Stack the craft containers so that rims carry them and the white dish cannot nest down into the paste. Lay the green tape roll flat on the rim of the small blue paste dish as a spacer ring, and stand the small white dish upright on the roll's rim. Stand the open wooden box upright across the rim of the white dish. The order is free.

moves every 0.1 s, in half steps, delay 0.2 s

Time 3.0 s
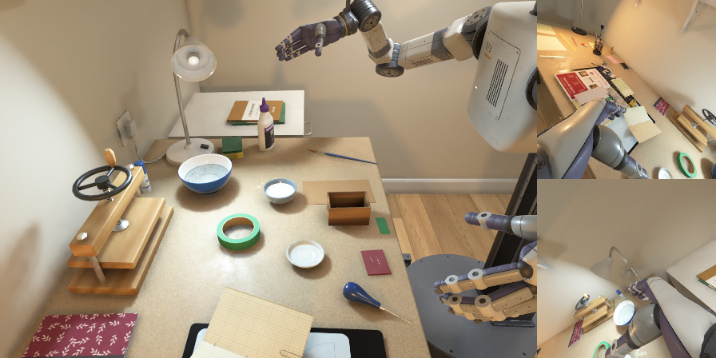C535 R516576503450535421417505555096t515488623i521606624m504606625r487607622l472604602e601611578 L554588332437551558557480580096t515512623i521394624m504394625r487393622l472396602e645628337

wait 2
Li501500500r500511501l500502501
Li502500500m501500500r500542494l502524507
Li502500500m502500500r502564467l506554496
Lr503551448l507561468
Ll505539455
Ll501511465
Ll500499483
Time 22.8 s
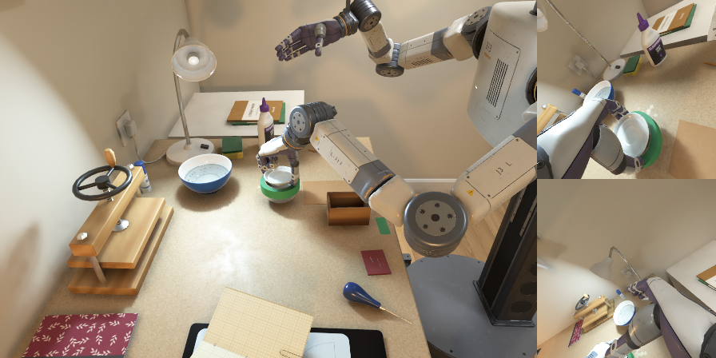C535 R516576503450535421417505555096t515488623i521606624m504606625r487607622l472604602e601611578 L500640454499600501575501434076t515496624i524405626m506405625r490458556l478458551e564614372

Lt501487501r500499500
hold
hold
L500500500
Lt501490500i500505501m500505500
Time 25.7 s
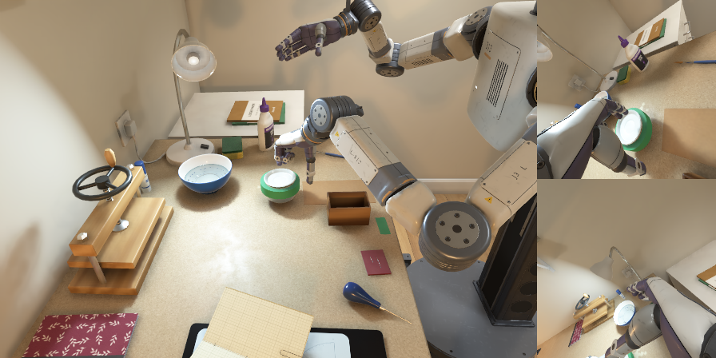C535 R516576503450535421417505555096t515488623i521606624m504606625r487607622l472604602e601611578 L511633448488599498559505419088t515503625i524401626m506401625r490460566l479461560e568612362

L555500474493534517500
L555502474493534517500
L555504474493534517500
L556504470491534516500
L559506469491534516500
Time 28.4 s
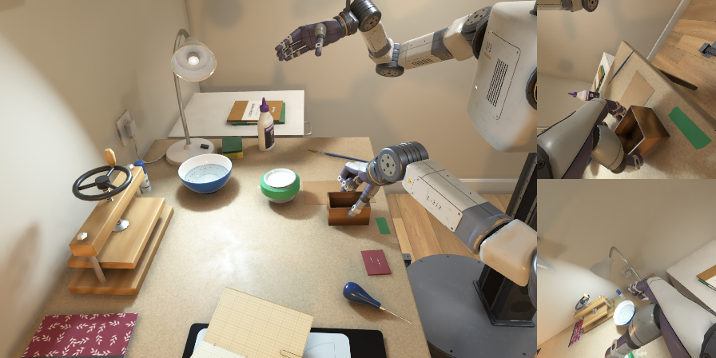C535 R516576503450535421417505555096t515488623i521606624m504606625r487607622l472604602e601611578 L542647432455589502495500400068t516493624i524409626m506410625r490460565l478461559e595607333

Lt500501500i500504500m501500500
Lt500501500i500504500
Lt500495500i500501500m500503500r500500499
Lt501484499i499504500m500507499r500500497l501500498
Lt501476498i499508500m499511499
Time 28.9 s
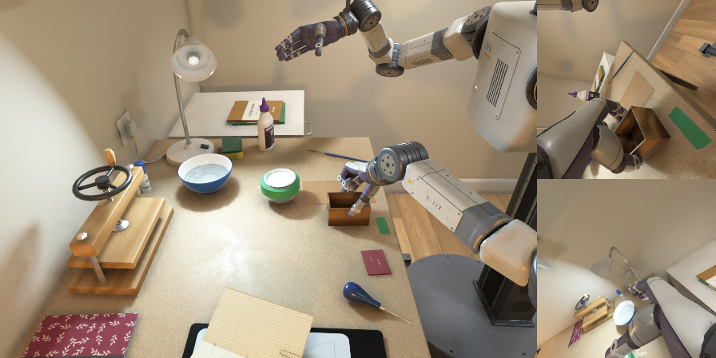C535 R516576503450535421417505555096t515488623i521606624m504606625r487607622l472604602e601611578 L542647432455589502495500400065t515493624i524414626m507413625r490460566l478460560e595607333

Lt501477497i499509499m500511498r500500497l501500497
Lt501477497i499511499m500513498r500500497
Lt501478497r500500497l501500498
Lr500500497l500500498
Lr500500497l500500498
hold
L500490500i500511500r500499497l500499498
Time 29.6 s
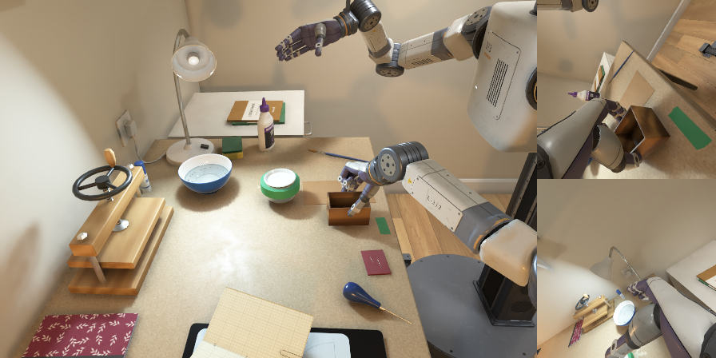C535 R516576503450535421417505555096t515488623i521606624m504606625r487607622l472604602e601611578 L542647432455589502495500400061t515490624i523414625m507414625r490460560l479460555e595607333

L500472500
L493448504
L483428510t500478497r500499499l500499498
L463420521501498498500
L441424533
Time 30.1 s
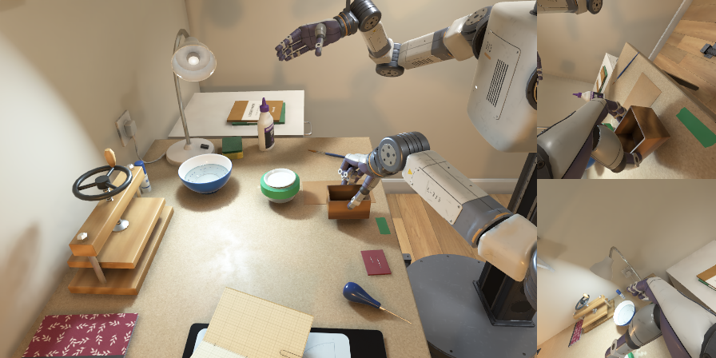C535 R516576503450535421417505555096t515488623i521606624m504606625r487607622l472604602e601611578 L541640432455589502495500400061t515490624i524414625m507414625r490459557l478459553e593605333

L422438542500498500500r499499499
L411456550
L406472553
L404480554
L407490551499498502500
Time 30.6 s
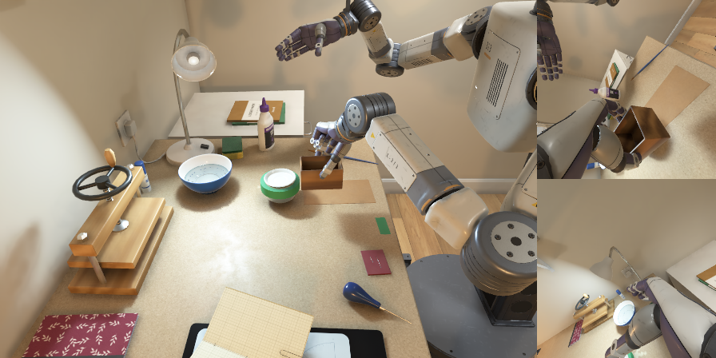C535 R516576503450535421417505555096t515488623i521606624m504606625r487607622l472604602e601611578 L523624442455589502497500400061t515490624i524414625m507414625r490458556l478458551e577604345

L412500548
L431512539
L456522523
L481524509
L493514502
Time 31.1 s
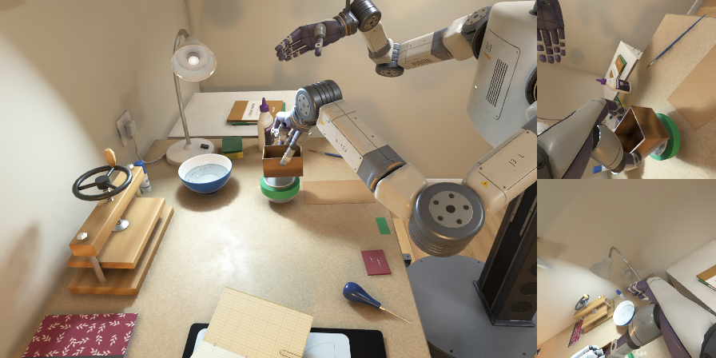C535 R516576503450535421417505555096t515488623i521606624m504606625r487607622l472604602e601611578 L502624454455589501497500400061t515490624i524414625m507414625r490458556l478458551e563603363

hold
hold
hold
L502502499
L502506499t502478497r500499500
L500510500
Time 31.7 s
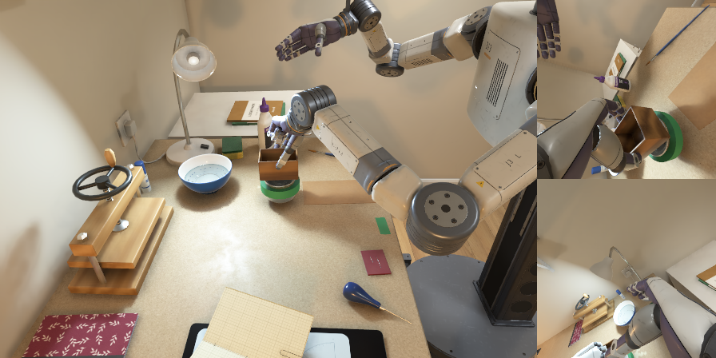C535 R516576503450535421417505555096t515488623i521606624m504606625r487607622l472604602e601611578 L501626454455589501497500400061t515490624i524414625m507414625r490458556l478458551e563605365

L500510500
L500510500
L502510501
L500508500
hold
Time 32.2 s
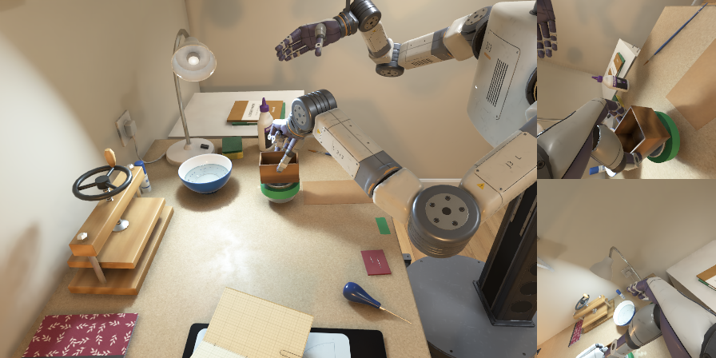C535 R516576503450535421417505555096t515488623i521606624m504606625r487607622l472604602e601611578 L501629454455589501497500400061t515490624i524414625m507414625r490457556l478458551e563606365

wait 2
Lt500489499i499505500m500506499
Lt501500500i500501500m500501500
Lt500502500i500498500m500498500
Lt500504500i500495500m500496500
Lt500511500i500489500m500489500r500501502l500501501
Lt500511500i500491500r500502504l500501504
Lt500507500i500496500m500495500r500501503l500501503
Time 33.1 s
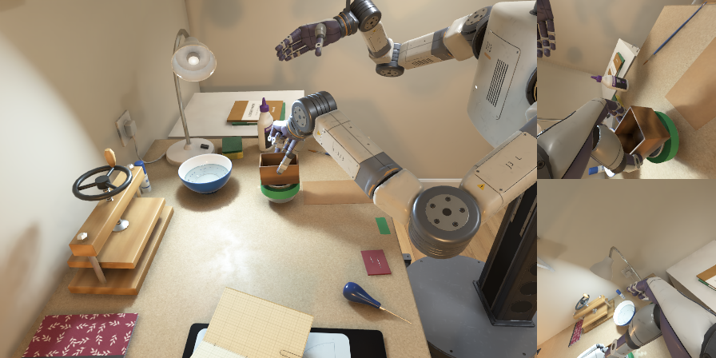C535 R516576503450535421417505555096t515488623i521606624m504606625r487607622l472604602e601611578 L501629454455589501497500400066t515493624i524412625m507412625r490457556l478458551e564606365

Lr500501506l501501505
Lr500501505l501501504
Lr500501505l500500503
Lr500500502l500500502
Lr500500502
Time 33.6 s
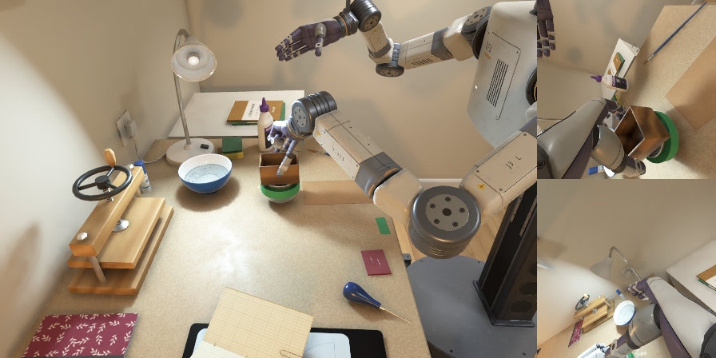C535 R516576503450535421417505555096t515488623i521606624m504606625r487607622l472604602e601611578 L501630454455589501497500400084t515503625i524404626m507404625r490460563l478460557e564606365

hold
L500498500
L500484500l501501501
L502464501t500506500i500494500m499494500
L509442498t500510499i500490499m499490500
L519430493
L536428483e498464477
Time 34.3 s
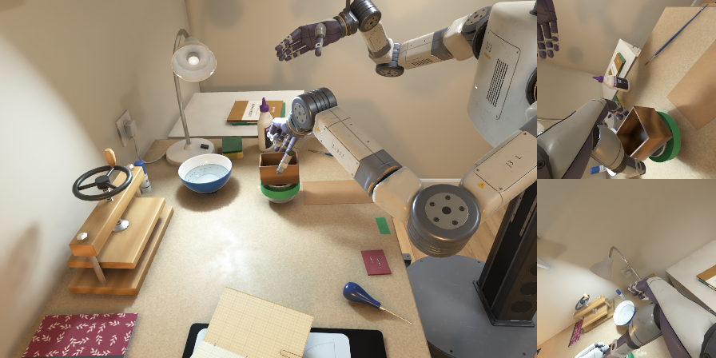C535 R516576503450535421417505555096t515488623i521606624m504606625r487607622l472604602e601611578 L501628454455589501497500400084t515503625i524404626m507404625r490460566l479461559e563605365

L552436477
L563446474
L563454474
L552466479
L537478485501500498500
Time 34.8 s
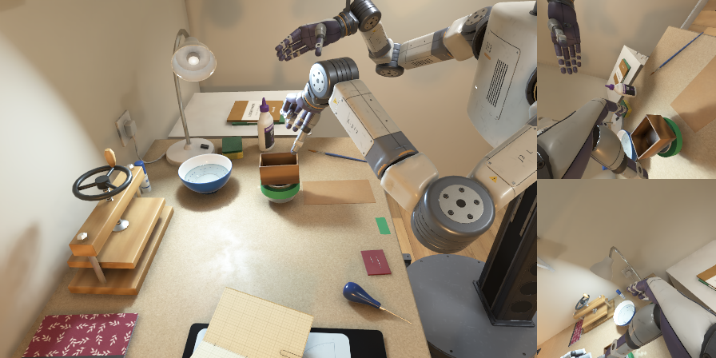C535 R516576503450535421417505555096t515488623i521606624m504606625r487607622l472604602e601611578 L511610450454589501497500400096t515512623i524396625m506394625r490460566l479461560e563597359

L519490493
hold
hold
hold
hold
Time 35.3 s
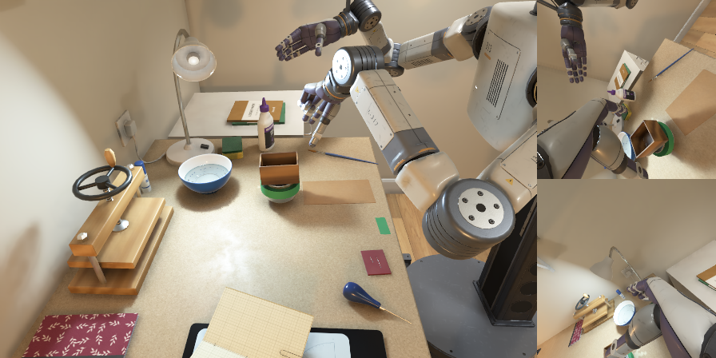C535 R516576503450535421417505555096t515488623i521606624m504606625r487607622l472604602e601611578 L519604447455589501498500400096t515512623i524396625m506394625r490460566l479461560e566595354

hold
hold
hold
hold
hold
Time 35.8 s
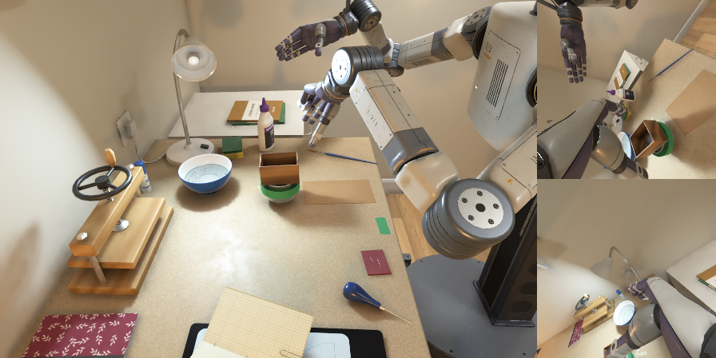C535 R516576503450535421417505555096t515488623i521606624m504606625r487607622l472604602e601611578 L519605447455589501498500400096t515512623i524396625m506394625r490460566l479461560e566595354

hold
hold
hold
hold
hold
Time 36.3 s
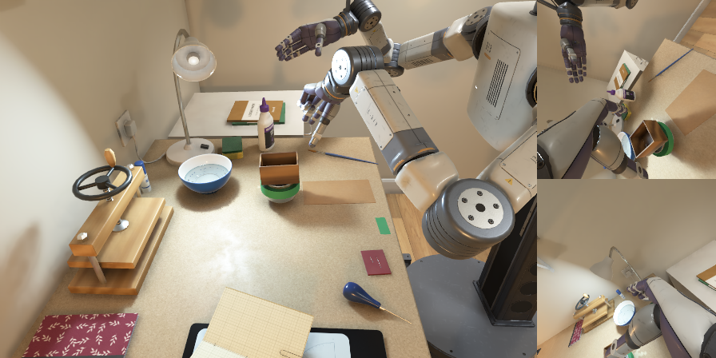C535 R516576503450535421417505555096t515488623i521606624m504606625r487607622l472604602e601611578 L519605447455589501498500400096t515512623i524396625m506394625r490460566l479461560e566595354

done
